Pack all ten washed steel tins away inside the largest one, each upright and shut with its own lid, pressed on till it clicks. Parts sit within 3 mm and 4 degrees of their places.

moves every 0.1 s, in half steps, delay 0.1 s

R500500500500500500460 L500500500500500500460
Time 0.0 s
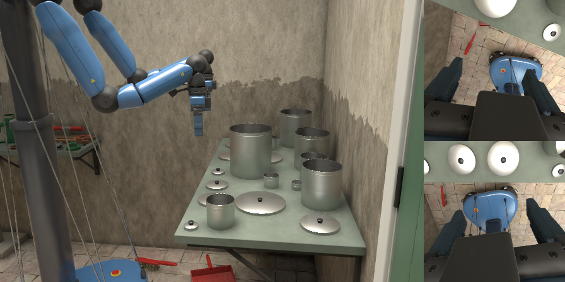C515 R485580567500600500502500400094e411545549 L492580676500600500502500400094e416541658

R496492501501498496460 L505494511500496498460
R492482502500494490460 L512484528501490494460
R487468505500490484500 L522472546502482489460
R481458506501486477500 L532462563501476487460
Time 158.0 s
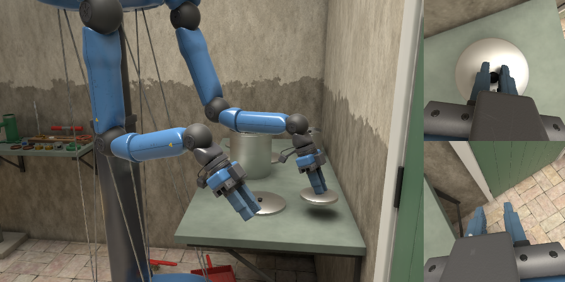C515 R521603452556574464446500416030e421571516 L586622529533591474438500421016e502565589

L524482609502478500500
L524482609502478500500
L524482609500478500500
L523482607500478500500
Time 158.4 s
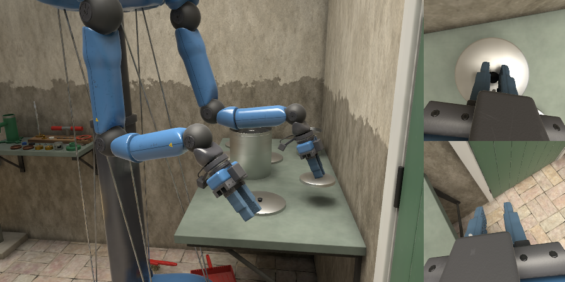C515 R521603452556574464446500416030e421571516 L590619549536591479450500413016e498568597

L523482607502478500500
L522482608502476500500
L522480608500476500500
L523480607500478500500
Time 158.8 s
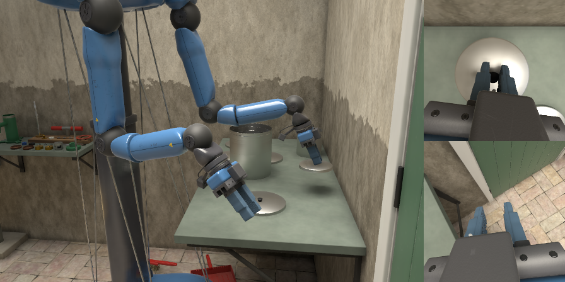C515 R521603452556574464446500416030e421571516 L596614576539591487468500405016e496569603

L522482608502478502500
L524480609502478500500
L524480609500478500500
L522480608500478500500
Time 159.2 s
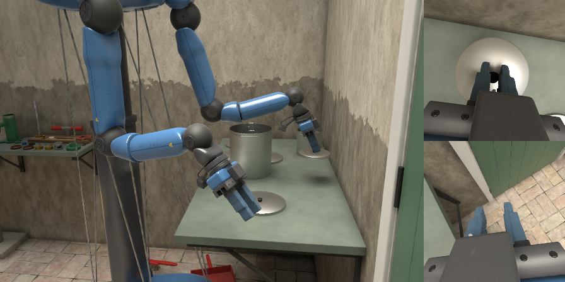C515 R521603452556574464446500416030e421571516 L601610600541591493483500401016e498568607

L521482606502478500500
L521480606502478500500
L522480608500478500500
L522480608500478500500
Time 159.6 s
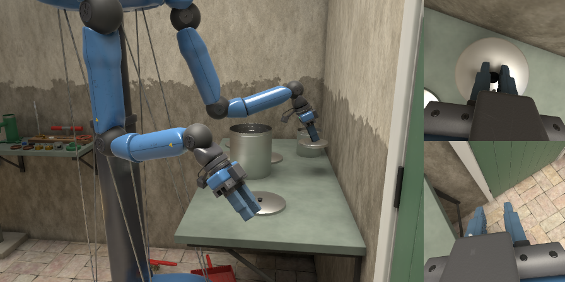C515 R521603452556574464446500416030e421571516 L606606624541591500500500400016e503567612

L521480606500478500500
L521480606502478500500
L520480608502478500500
L520482608500478500500
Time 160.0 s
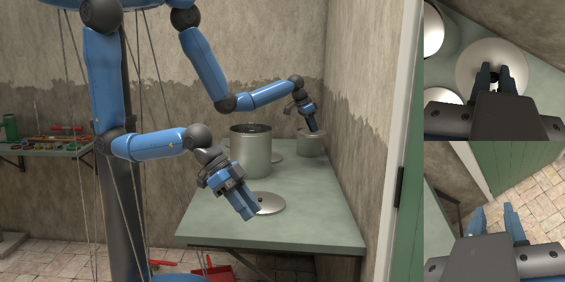C515 R521603452556574464446500416030e421571516 L611602647541591507517500401016e511563619

L521484606500478500500
L521486606502478500500
L519494604502478500500
L517502599500480500500
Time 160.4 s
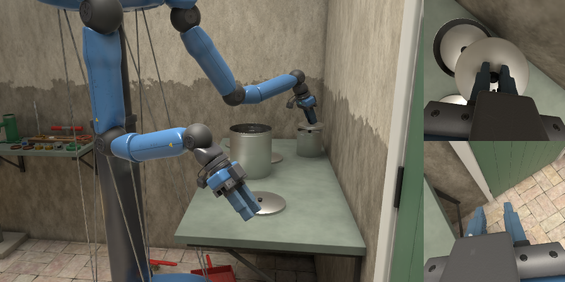C515 R521603452556574464446500416030e421571516 L615599668539591513531500405016e520557629

L513514571500486500500
L509522539500492500500
L503516516502496500500
hold
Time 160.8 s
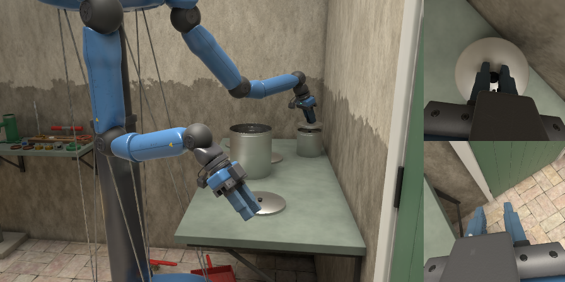C515 R521603452556574464446500416030e421571516 L619602685537591517542500409016e526550637

hold
hold
L498514498
L498526500
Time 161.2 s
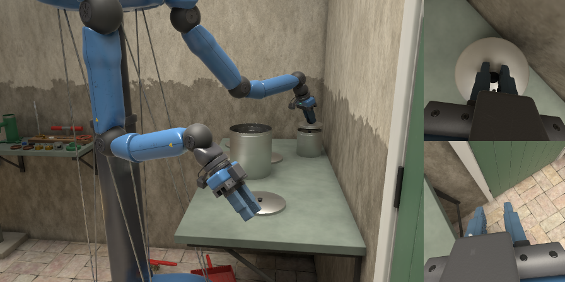C515 R521603452556574464446500416030e421571516 L619603685537591518542500409016e526550637

L498526500
L498518500
L498516498
L500514498
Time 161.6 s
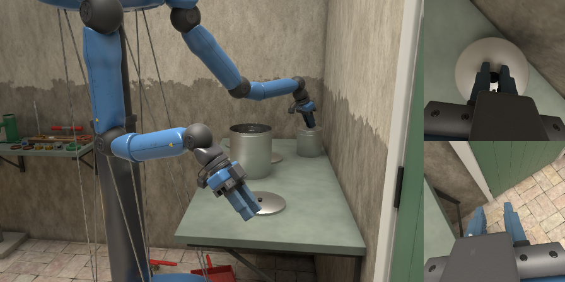C515 R521603452556574464446500416030e421571516 L618608685537591518542500409016e526550637

L500516500
L500518500
L498526498
L498532498
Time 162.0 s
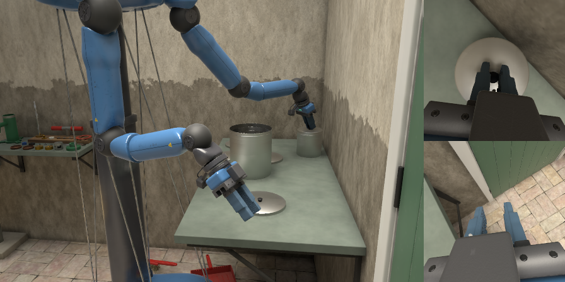C515 R521603451556574464446500416030e421571516 L618610685538591518542500409016e527550637

L498532498
hold
hold
L498522498
L498512498
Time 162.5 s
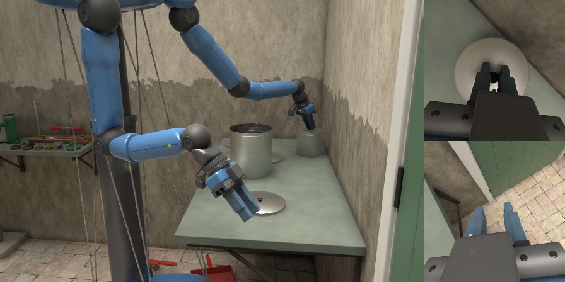C515 R520603451557574464446500416030e421571516 L618610685539590518542501409016e526550637

L498500498
L498490498
L500476498
L499460496
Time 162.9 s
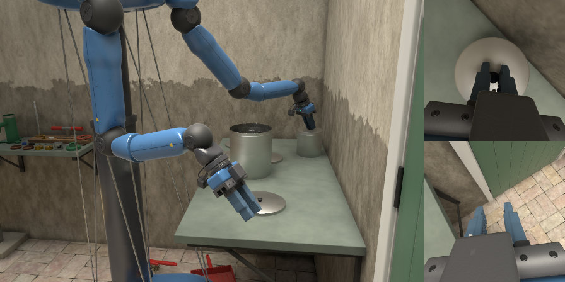C515 R521603452556574464446500416030e421571516 L618610685537591518542500409016e526551636

L498446492
L494446483502502498500
L494450471500506498500
L493464459500508500500
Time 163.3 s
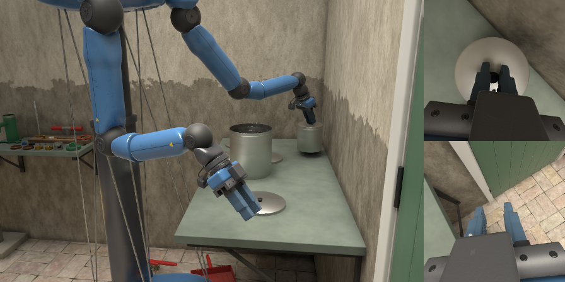C515 R521603452556574464446500416030e421571516 L618603684537591517542500409016e525552635

L492478444500510500500
L491486430500512500500
L488488417500514500500
L488488406500516500500
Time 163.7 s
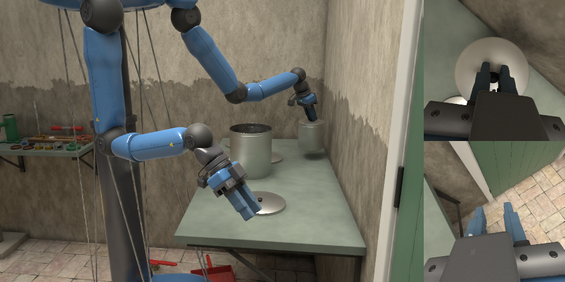C515 R521603452556574464446500416030e421571516 L616597671538591514534500406016e522556630

L486488409500514498500
L488488417500514498500
L489490431500512500500
L492492444500510500500
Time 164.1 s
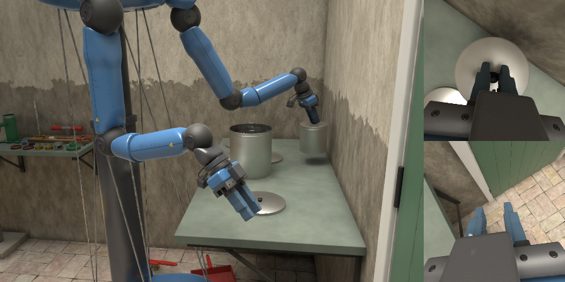C515 R521603452556574464446500416030e421571516 L614595652540591510524500403016e516560622

L493492459500508500500
L494492471
L497492484500502500500
hold
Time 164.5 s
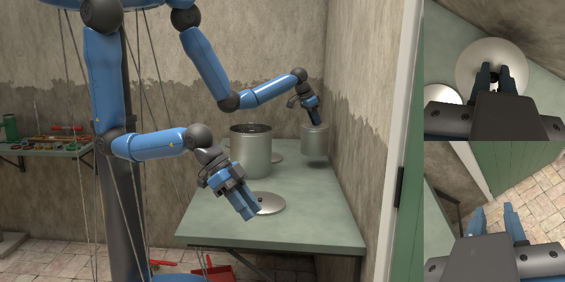C515 R521603452556574464446500416030e421571516 L612594642540591508518500402016e514562619

hold
L498496500500500498500
hold
hold
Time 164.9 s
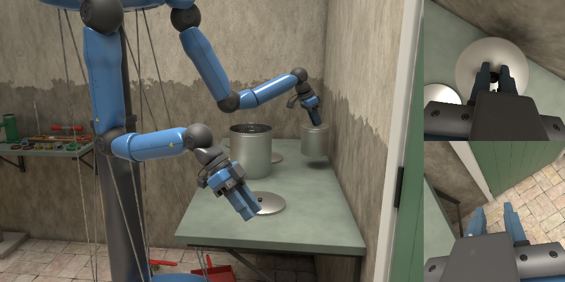C515 R521603452556574464446500416030e421571516 L613594641540591507518500402016e514562619

hold
hold
L496492499
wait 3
L498494498
B499500501
B498500503
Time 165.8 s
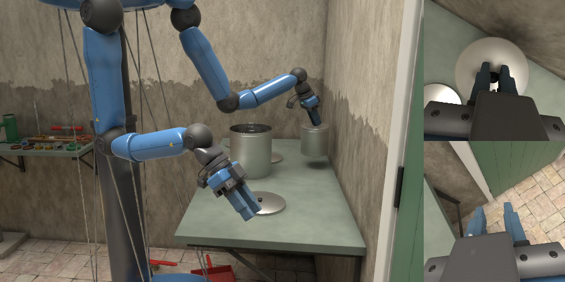C515 R521603452556574464446500416030e421571516 L612594641541591507518500402016e514562618

B497500505
B497500506
B496500507
B494500508
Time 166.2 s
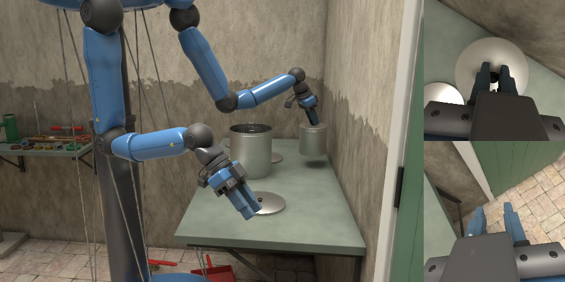C515 R522603453557574464447500415030e421571516 L611594644541591508519500402016e512562620

B493500509
B493500511
B492500513
B491500514
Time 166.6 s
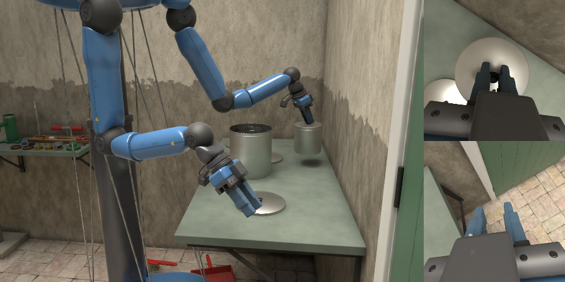C515 R523603457558574466449500414030e420571517 L606594650540591509522500402016e508562624

B490499515
B490499516
B489500517
B488500518
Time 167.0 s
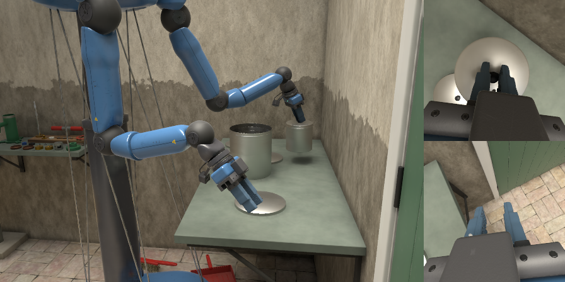C515 R524603463559574469454500411030e419571518 L598594660540591511526500403016e502562629

B488500519
B487500520
B487500520
B486499521
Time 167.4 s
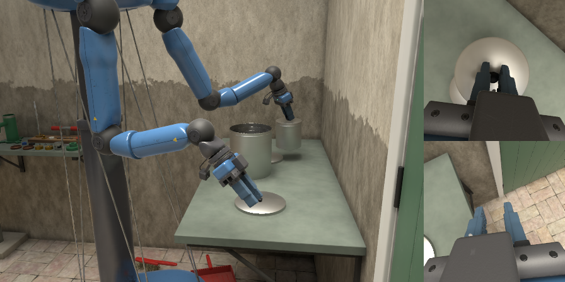C515 R525603470561574472458500409030e417571520 L589594671539591513531500405016e493562635

B486499522
B485499523
B485500523
B485500523
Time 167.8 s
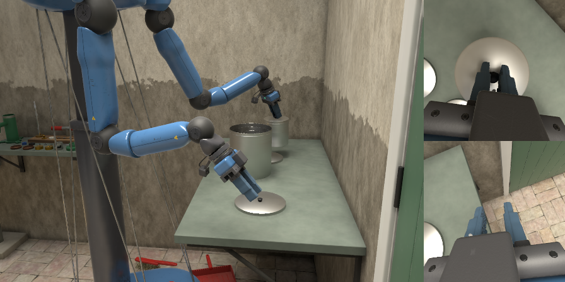C515 R526603480563574476465500406030e415571522 L575594685538591516538500408016e483562642

B485500524
B484499524
B484499524
B484500524
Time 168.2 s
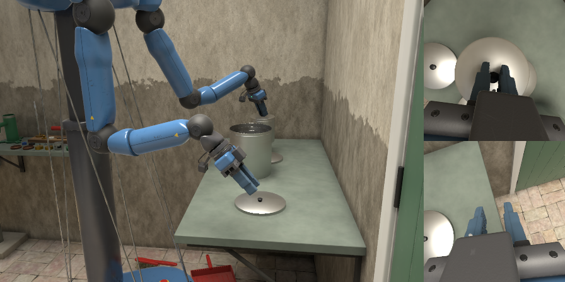C515 R526603490564574480471500404030e412571524 L562594697537591518544500410016e472562648

B484500525
B484499525
B485499524
B485500523
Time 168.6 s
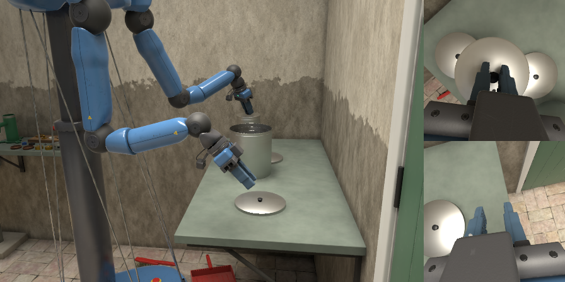C515 R526603501565574486479500402030e410571525 L543594711535591521551500414016e459562654

B485500523
B485500523
B485499523
B486499522
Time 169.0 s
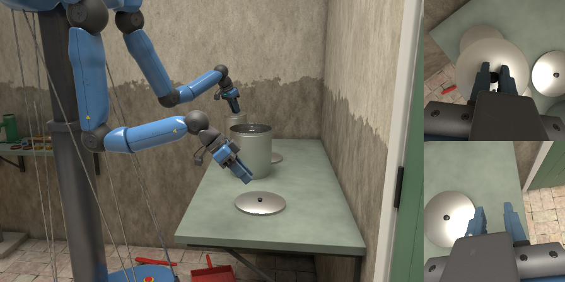C515 R524603511566574491486500401030e407571527 L527594721534591524557500418016e447562659

B486500521
B487500520
B487500520
B488500519
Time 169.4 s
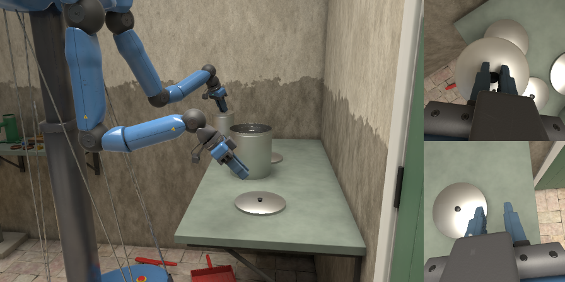C515 R522603520567574495493500400030e404571528 L511594730532591526563500422016e436562662

B489500517
B489499516
B490499516
B491500515
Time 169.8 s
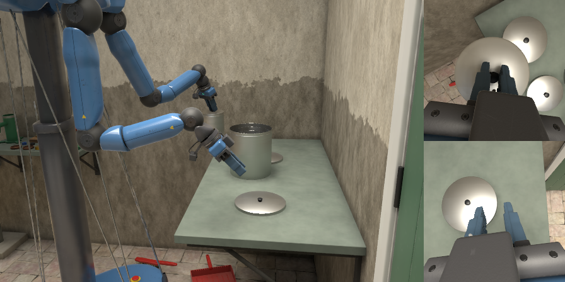C515 R521603526567574498498500400030e402571529 L500594735531591527566500425016e426562664

B491500513
B492500512
B493500511
B494500509
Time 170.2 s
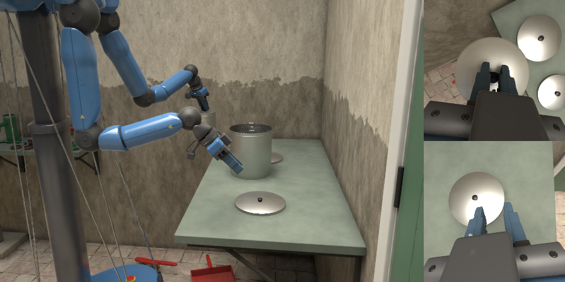C515 R519603532567574502503500400030e400571529 L487594740530591529570500429016e419562666

B495500508
B496500507
B496500505
B497500503
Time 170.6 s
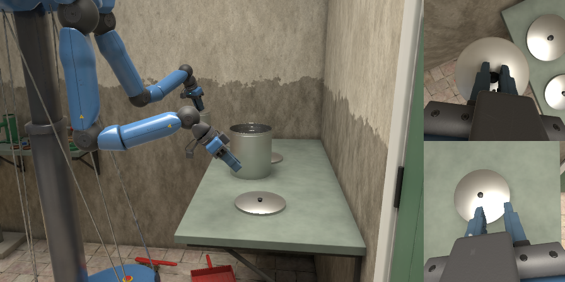C515 R518603536567574503505500400030e399571529 L481594743529591530572500430016e414562667

B499500502
hold
hold
hold
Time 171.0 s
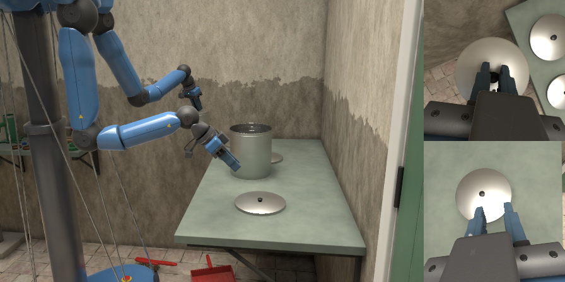C515 R517603537567574504506500400030e399571529 L479594743529591530572500431016e413562667

hold
hold
hold
L504490491500502500500
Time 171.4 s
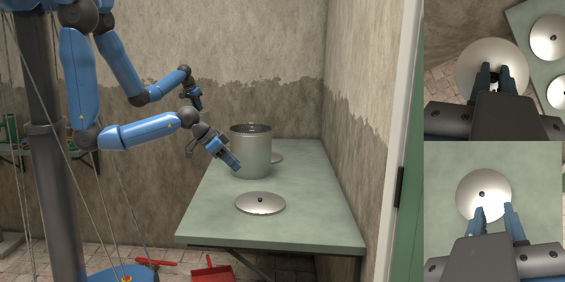C515 R517603537567574504506500400030e399571529 L479594743529591530572500431016e413562667

L513484485500504500500
L525476476500506500500
L532472468500506500500
L542464458502510500500
